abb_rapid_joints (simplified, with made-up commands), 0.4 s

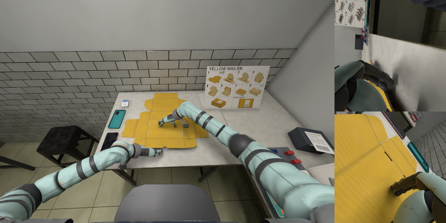R joints 48 18 -46 65 91 -68 -37, 503 -2 863, 9 2 -100, 5 100 3, 81, tips 13 -10 102, 18 89 104, 3 90 106. L joints 16 45 -50 120 56 -45 -43, 340 78 867, 55 -14 -83, 18 98 -5, 55, tips 12 -6 105, 18 -73 105, 2 -75 105. Torso joints 336. Base. Head 0 46. Camera 92 2 1465, 67 0 -75, 0 -100 0
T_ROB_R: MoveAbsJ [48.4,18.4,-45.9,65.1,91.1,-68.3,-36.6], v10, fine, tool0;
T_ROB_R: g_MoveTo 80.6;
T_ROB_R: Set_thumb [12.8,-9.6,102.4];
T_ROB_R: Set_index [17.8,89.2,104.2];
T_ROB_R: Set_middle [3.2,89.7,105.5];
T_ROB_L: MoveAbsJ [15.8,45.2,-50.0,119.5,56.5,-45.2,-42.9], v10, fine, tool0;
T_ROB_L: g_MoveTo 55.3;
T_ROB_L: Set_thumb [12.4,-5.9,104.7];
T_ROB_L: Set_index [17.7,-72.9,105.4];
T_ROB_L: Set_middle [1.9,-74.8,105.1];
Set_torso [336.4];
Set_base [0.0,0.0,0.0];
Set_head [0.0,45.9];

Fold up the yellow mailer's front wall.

T_ROB_R: MoveAbsJ [48.4,17.7,-46.3,63.2,90.9,-68.2,-37.4], v20, fine, tool0;
T_ROB_R: g_MoveTo 70.4;
T_ROB_R: Set_thumb [17.6,-5.8,102.9];
T_ROB_R: Set_index [17.8,89.0,104.3];
T_ROB_R: Set_middle [5.2,77.7,106.5];
T_ROB_L: MoveAbsJ [20.6,42.9,-47.8,122.3,57.3,-61.0,-31.0], v80, fine, tool0;
T_ROB_L: g_MoveTo 55.5;
T_ROB_L: Set_thumb [12.1,-5.1,105.0];
T_ROB_L: Set_index [17.7,-73.0,105.4];
T_ROB_L: Set_middle [2.0,-74.5,105.7];
Set_base [0.0,-0.1,0.0];
